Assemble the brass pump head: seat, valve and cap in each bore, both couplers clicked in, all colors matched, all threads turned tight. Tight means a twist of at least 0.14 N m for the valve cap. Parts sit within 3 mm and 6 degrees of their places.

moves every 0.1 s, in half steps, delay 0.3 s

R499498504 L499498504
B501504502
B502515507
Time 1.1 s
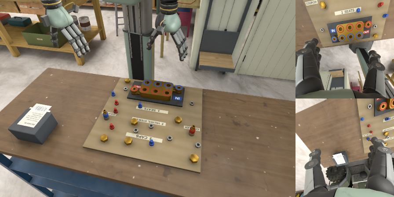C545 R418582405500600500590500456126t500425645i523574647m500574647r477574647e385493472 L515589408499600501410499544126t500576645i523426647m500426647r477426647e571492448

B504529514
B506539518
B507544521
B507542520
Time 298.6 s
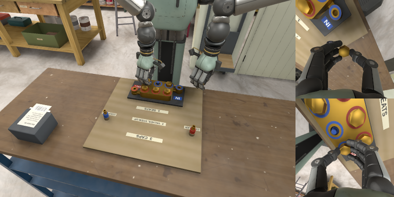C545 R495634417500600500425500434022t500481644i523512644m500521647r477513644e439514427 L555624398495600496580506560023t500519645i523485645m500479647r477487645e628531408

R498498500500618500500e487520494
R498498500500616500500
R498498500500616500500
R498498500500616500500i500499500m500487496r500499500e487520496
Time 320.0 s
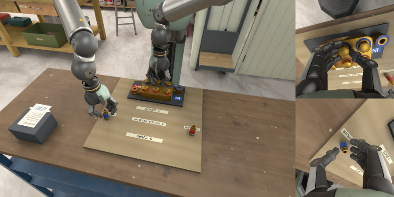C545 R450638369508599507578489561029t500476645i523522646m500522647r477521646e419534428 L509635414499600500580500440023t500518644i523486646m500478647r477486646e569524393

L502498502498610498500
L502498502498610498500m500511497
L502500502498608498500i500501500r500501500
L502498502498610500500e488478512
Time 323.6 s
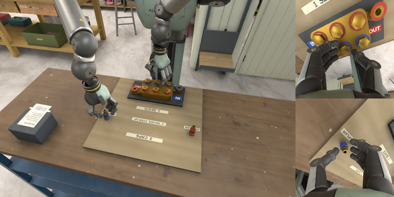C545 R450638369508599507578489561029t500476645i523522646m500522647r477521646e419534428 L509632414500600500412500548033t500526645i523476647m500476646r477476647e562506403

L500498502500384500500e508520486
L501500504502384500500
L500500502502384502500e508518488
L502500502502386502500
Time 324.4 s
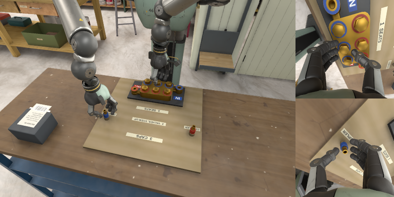C545 R450638369508599507578489561029t500476645i523522646m500522647r477521646e419534428 L509632414499600500466499406033t500526645i523476647m500476646r477476647e567514397

L500500502502384502500
L500500502500386502500e506518491
L502498502500386500500
L502498502502386500500
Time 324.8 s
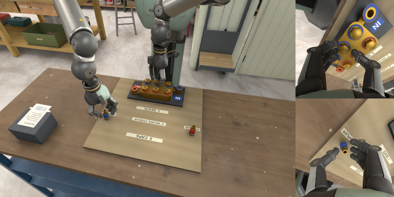C545 R450638369508599507578489561029t500476645i523522646m500522647r477521646e419534428 L509632414499600500550500414033t500526645i523476647m500476646r477476647e569519395

L502500502502386502500e509520492
L500500502502386502500
L503500504502386500500
L500510502502398500500e500524492
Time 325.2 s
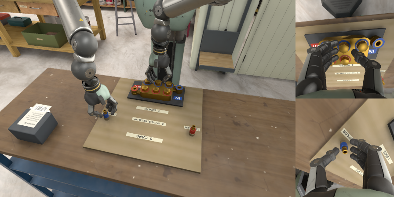C545 R450638369508599507578489561029t500476645i523522646m500522647r477521646e419534428 L509632414499600499598501482033t500526645i523476647m500476646r477476647e570523393

L500520502500418500500t500498500i500502500m500501500r500502500e495522493
L502516500498452500500t500495500i500505500m500504500r500505500
L509514494500480498500i500503501r500504500
Lt500495500i500501501m500504500
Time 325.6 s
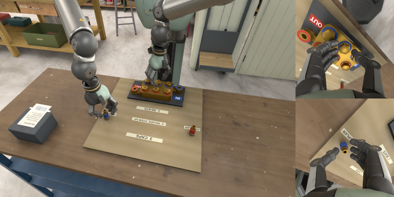C545 R450637369508599506578489561029t500476645i523522646m500522647r477521646e419534428 L508633415499600500585501552033t500526645i523480646m500476646r477475646e570527392

Lt500501500m500504500r500504500
Lm500504500r500502501
Lt500498499m500501500r500497501
Lt500494498i500502499m500501499r500498500
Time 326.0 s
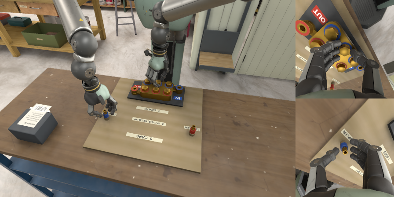C545 R450638368508599507578489561029t500476645i523522646m500522647r477521646e419535428 L509635415499600499580501560025t500522645i523483646m500479646r477483645e570528392

Lt500490497i500503499m500503499r500499500
Li500503499
Lm500504499r500501500
Lt500493498i500502500m500505499
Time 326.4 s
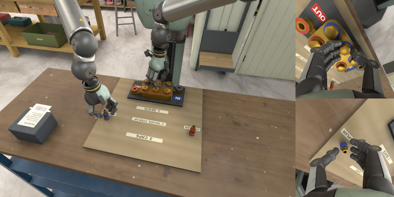C545 R450638369508599507578489561029t500476645i523522646m500522647r477521646e419534428 L509635414500600499580501560024t500521644i523484646m500480646r477483645e570528391

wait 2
L500500502500526500500t500490497i500503499m500508498r500502500
L502500502500556500500t500489497
L502500502498584500500t500488496i500503499m500509497r500502500
L500500502498604500500m500511496e493480507
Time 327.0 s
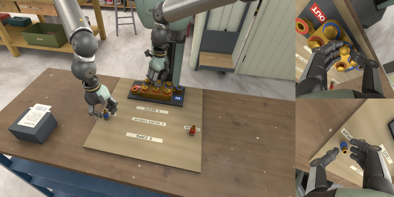C545 R450638369508599507578489561029t500476645i523522646m500522647r477521646e419534428 L510635414500600499584500554023t500520644i523487645m500479647r477485645e570528392

L500500502498612498500i500502500m500513497r500501500
L500498502498614498500
L500498502500616498500e493482507
L502500502500616498500m500514496
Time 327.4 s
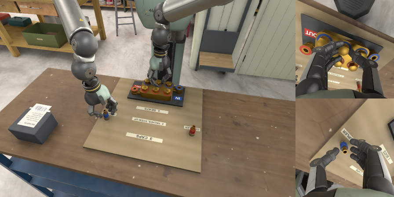C545 R450638369508599507578489561029t500476645i523522646m500522647r477521646e419534428 L510635414499600499599501485022t500517644i523489645m500478647r477487645e569524393

L503500504498614498500
L505500503498614498500e491482508
L504500501498614498500
L504498501498616498500e490480510
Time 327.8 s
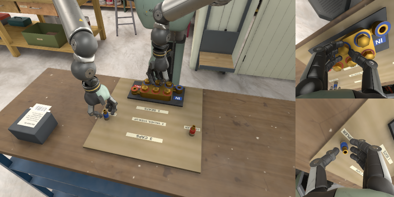C545 R450638369508599507578489561029t500476645i523522646m500522647r477521646e419534428 L509635414499600499553500415022t500517644i523490645m500478647r477487645e568521394

L506498501498616498500
L506500501498616498500e486478513
L506500501498614498500t500491497i500502499r500501500
L506498501498614498500
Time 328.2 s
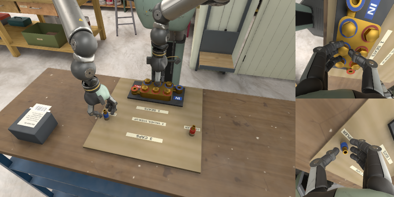C545 R450638369509599507578489561029t500476645i523522646m500522647r477521646e419534428 L508635414499600500470499405022t500517644i523490645m500478647r477487645e565516397

L504498499498614500500e490482512
L504500499498614500500
L504498499496612501500
L504498499496614501500e487482515
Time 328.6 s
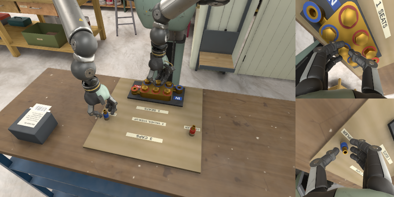C545 R450638369509599507578489561029t500476645i523522646m500522647r477521646e419534428 L508635415500600500408500461022t500518644i523492644m500478647r477488645e562512400

L504498499496614501500
L504498499498614498500e485480517
L504498499498598498500
L504498499498582500500
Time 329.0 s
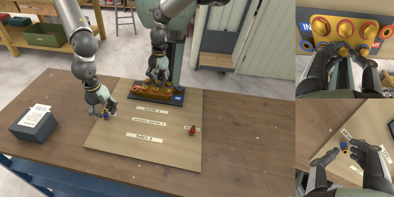C545 R450638369508599507578489561029t500476645i523522646m500522647r477521646e419534428 L508635415499600500410499544022t500518644i523492644m500478647r477488645e560508403

L504498497498564502500
L504498497498552500500e492490510
L502498498498546500500
L502498500498546500500
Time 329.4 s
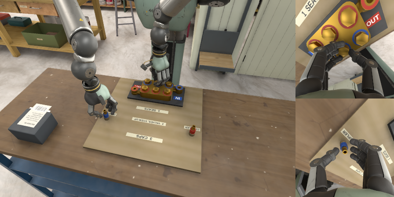C545 R450638369508599507578489561029t500476645i523522646m500522647r477521646e419535428 L509635416499600500453500589022t500518644i523492644m500478647r477488645e558505405

L502498500498546500500
L502498500498544500500
L502498500500534500500
L502498500500522500500
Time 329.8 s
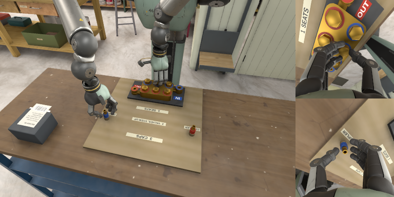C545 R450638369508599507578489561029t500476645i523522646m500522647r477521646e419535428 L509635415500600500486500599023t500519645i523492644m500479647r477488645e556503407

L502498500498518500500
L502500500498516500500
L502498502500494500500
hold
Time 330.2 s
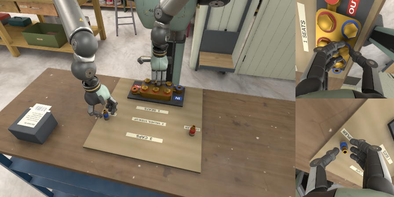C545 R450638369508599507578489561029t500476645i523522646m500522647r477521646e419535428 L509635415500600500506500600023t500519645i523492644m500478647r477488645e555502408

Lt500488496m500514495
hold
hold
Rt500504499i500497500m500496499r500497500 L502498500t500493498m500508498
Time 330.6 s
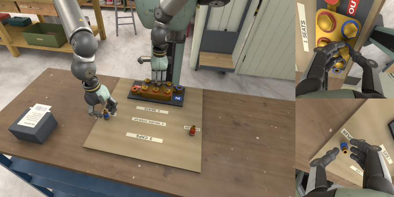C545 R450638369508599507578489561029t500476645i523522646m500522647r477521646e419535428 L509635416500600500504500600023t500519645i523492644m500478647r477488645e556502408

Rt500506499i500496500m500494499r500495500 L502500498t500499500m500501500
Rt500506500i500496500m500494500 Lt500501500i500499500m500499500r500499500
Ri500496500m500495500r500495500
Rt500504500i500496500m500496500r500495500 Lt500501499i500498500m500499500r500498500
Rt500505500i500496500m500495500r500495500 Li500498500m500499500r500498500
Rt500505500i500496500m500495500r500495500 Lt500504499i500495500m500496500r500495500
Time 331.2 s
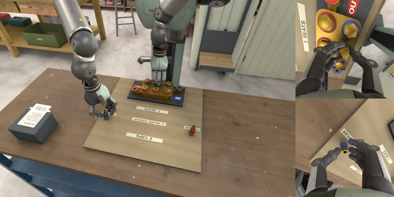C545 R450638369508599507578489561018t500481645i523518646m500517647r477517646e419534428 L509635415500600500504500600026t500521645i523492644m500477647r477488645e556503408

Rt500499500i500496500m500501500r500495500 L502494502t500501500i500498500m500499500r500498500
Ri500496500m500500499r500495500 L504478499500498500500t500502500i500498500m500499500r500498500
Rt500499499i500495500r500495500 L505460493500492500500
Ri500495500r500495500 L516456468498472500500t500499500i500495501m500502500r500497501
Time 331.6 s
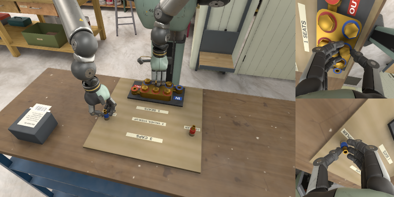C545 R450638369508599507578489561013t500484645i523513646m500515647r477511647e419534428 L509635415500600500504500600031t500524645i523488644m500475647r477484645e556502408

Ri500495500r500496500 L529460441498450500500t500499500i500492502m500502499r500495501e566500485
Ri500495500 L537470428498438500500i500492502m500503499e577524469
Rt500501500i500500499r500499500 L538482423498434498500r500496501e570538464
Rt500505499i500499499m500498500r500498499 L538488423498436498500i500497501e561546466
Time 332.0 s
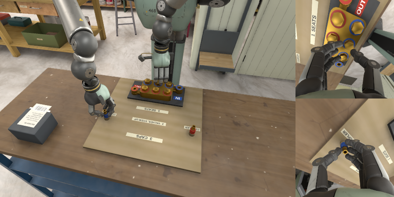C545 R450638369509599506578489561015t500483645i523508647m500515646r477506647e419534428 L512626408500600498483502599030t500524645i523485645m500476647r477482645e566499408

Rm500497499 L537490426497436496500i500498501e546536475
L535492428497436496500t500501500e535536479
Ri500499500m500497499r500498499 L535496428497436496500e531538480
Rt500503499 L537500426497436496500e523532483
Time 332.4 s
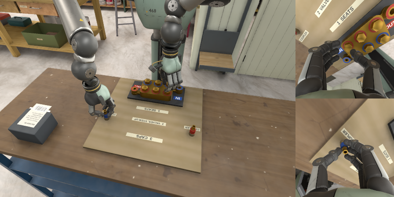C545 R450638368508599507578489561012t500485644i523506646m500515646r477504646e419534428 L520623391502600497438503579028t500523645i523479646m500478647r477479646e580507401

Rm500496499 L535500426497438496500
L534500424497436496500e507534482
R501494504 L535504426499436496500e508546478
R500478502 L537508426499436496500
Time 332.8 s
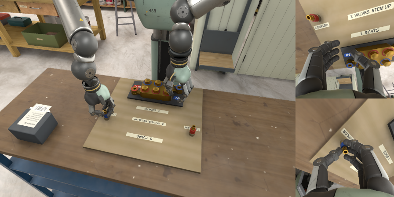C545 R450638369508599507578489561012t500485644i523506646m500514646r477502645e419534428 L528623374506600498409506541029t500524645i523479647m500478647r477479646e586513398

R505456503i500499500 L537510428499438496500
R523434512t500504499 L532514435499444496500
R545428524500498500500r500499500 L526520446499452496500
R568436534500496500500t500505498i500499499m500496498 L518526466500468498500
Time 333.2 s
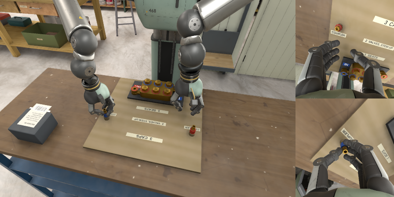C545 R450633369508599507578489561011t500485644i523505646m500514646r477502645e419532429 L535625357509600501401509493029t500524645i523479647m500478647r477479646e587522394

R583450541500494500500t500506498i500498499m500494498r500498499 L509526484498486500500
R590462544 L503516495498496500500
R590472546502496500500e533482490 L502504502
R593478547502494500500r500499500
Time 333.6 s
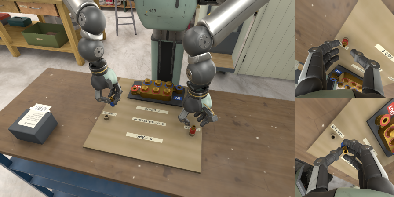C545 R464620375508599506577490564010t500487644i523504645m500514646r477501645e420524431 L539630349510599504406510469029t500524645i523479647m500478647r477479646e584528392

R595482547500494500500m500493498
R592488545500496500500
R595492547500496498500
R595494547500494498500i500499500
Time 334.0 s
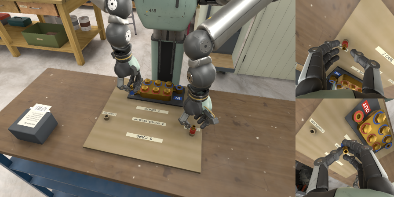C545 R484615384507600507574490566010t500487644i523503645m500514647r477500645e427521429 L539631349510599503406510468029t500524645i523479647m500478647r477479646e584528392

R593496547500494500500e557498481
R593498547502496500500e564498482
R595502547502496498500m500492497r500499500
R592508545500494498500
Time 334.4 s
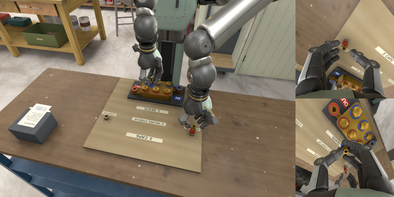C545 R504614394507600507572490569009t500487644i523502645m500514647r477500645e438520425 L539631349510599503406510468029t500524645i523479647m500478647r477479646e584528392

R590512546500494500500
R577520540500496500500
R559530533
R532532518500498498500
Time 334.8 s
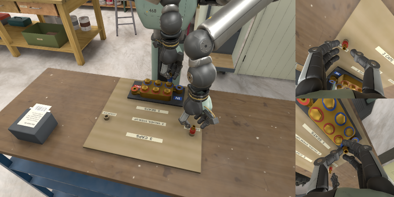C545 R525616404507599508569490572009t500487644i523502645m500514647r477499645e453522421 L539631349510599503406510468029t500524645i523479647m500478647r477479646e584528392

R510532508
R498518502
hold
hold
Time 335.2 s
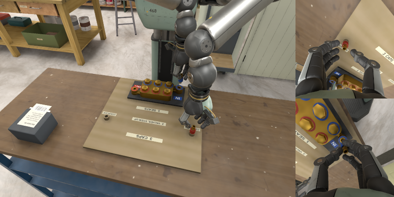C545 R534623408507599508568490573009t500487644i523502645m500514647r477499645e461527419 L540631349509599503406510468029t500524645i523479647m500478647r477479646e584528392

hold
hold
hold
hold
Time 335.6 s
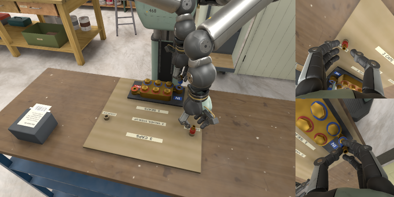C545 R534624408507599508568489573009t500487644i523502645m500514647r477499645e461527418 L540631349510599503406510468029t500524645i523479647m500478647r477479646e584528392

hold
R496500503 L497498505
R494500503
L496498503
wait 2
